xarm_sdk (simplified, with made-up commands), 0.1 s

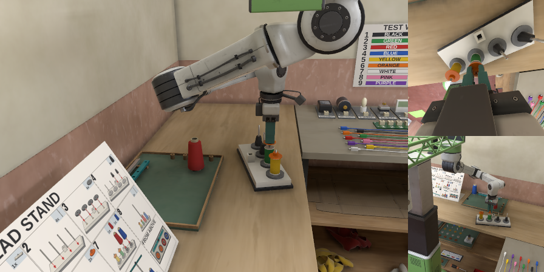R 436 -304 125, 0 0 -100, 2 -100 0, 14. Base. Camera 426 712 548, 20 -90 -38, -98 -20 -4
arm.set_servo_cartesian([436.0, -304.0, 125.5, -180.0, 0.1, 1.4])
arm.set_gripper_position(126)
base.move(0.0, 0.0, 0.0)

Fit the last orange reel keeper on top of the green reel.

arm.set_servo_cartesian([436.2, -304.0, 114.2, -180.0, 0.1, 1.5])
arm.set_gripper_position(0)
